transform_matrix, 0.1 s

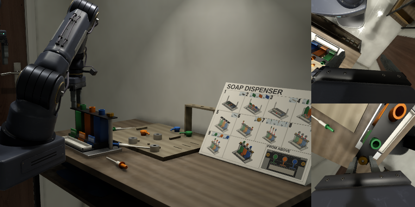R 525 -6 933, 0 0 -100, -99 -16 0, 35. L 311 231 1123, 0 0 -100, 0 100 0, 110. Base. Camera -790 -903 1192, 92 37 -16, 37 -93 0
right matrix: 0.156 -0.988 0.002 0.525 -0.988 -0.156 0.000 -0.006 0.000 -0.002 -1.000 0.933; gripper: 0.035
left matrix: -1.000 0.000 -0.002 0.311 0.000 1.000 0.000 0.231 0.002 0.000 -1.000 1.123; gripper: 0.110
base: 0.000 0.000 0.000

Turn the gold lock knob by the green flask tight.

right matrix: 0.153 -0.988 -0.002 0.525 -0.988 -0.153 -0.002 -0.006 0.002 0.002 -1.000 0.933; gripper: 0.016
left matrix: -1.000 0.000 -0.001 0.311 0.000 1.000 0.000 0.231 0.001 0.000 -1.000 1.123
base: 0.000 0.000 0.001
